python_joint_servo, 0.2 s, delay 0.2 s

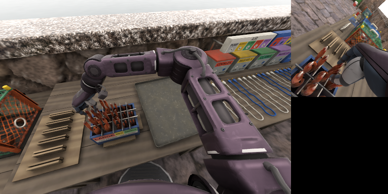R joints 99 -1 -93 92 114 -52 -21, 343 220 178, -4 -1 -100, -32 95 0, 17, tips 13 19 105, 12 60 105, 5 38 54, -8 35 48, -18 35 44. Torso joints 637. Base. Head -1 50. Camera 128 -3 522, 64 -2 -77, -3 -100 0
arm.servo_j([1.735, -0.021, -1.619, 1.598, 1.989, -0.916, -0.371])
arm.gripper.move(0.017)
arm.move_thumb(0.013, 0.019, 0.105)
arm.move_index(0.012, 0.060, 0.105)
arm.move_middle(0.005, 0.038, 0.054)
arm.move_ring(-0.008, 0.035, 0.048)
arm.move_little(-0.018, 0.035, 0.044)
torso.move(0.637)
base.move(0.000, 0.000, 0.000)
head.move(-0.026, 0.872)

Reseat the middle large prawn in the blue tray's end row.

arm.servo_j([1.733, -0.023, -1.620, 1.594, 1.989, -0.917, -0.374])
arm.gripper.move(0.021)
arm.move_thumb(0.014, 0.015, 0.105)
arm.move_index(0.012, 0.063, 0.105)
arm.move_ring(-0.008, 0.034, 0.049)
arm.move_little(-0.018, 0.035, 0.043)
